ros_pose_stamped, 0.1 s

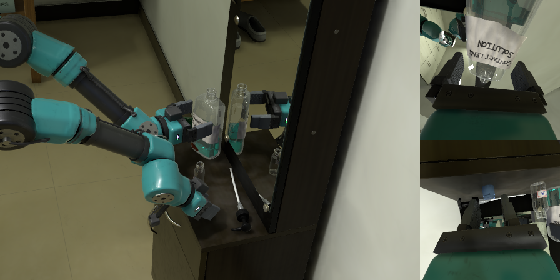R 922 -120 43, 64 29 -71, -40 92 1, 42. L 930 122 127, 93 38 0, -38 93 -1, 94. Camera 643 -1311 1254, 17 75 -63, 98 -16 8
right_pose: {position: {x: 0.9223, y: -0.1204, z: 0.0433}, orientation: {x: -0.189, y: 0.906, z: 0.081, w: 0.369}}
right_gripper: {position: 0.0415}
left_pose: {position: {x: 0.9302, y: 0.1215, z: 0.1274}, orientation: {x: -0.137, y: 0.693, z: 0.133, w: 0.695}}
left_gripper: {position: 0.0940}

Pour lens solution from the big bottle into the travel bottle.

right_pose: {position: {x: 0.9317, y: -0.1155, z: 0.0333}, orientation: {x: -0.189, y: 0.906, z: 0.081, w: 0.369}}
left_pose: {position: {x: 0.9514, y: 0.1287, z: 0.1274}, orientation: {x: -0.136, y: 0.694, z: 0.132, w: 0.695}}
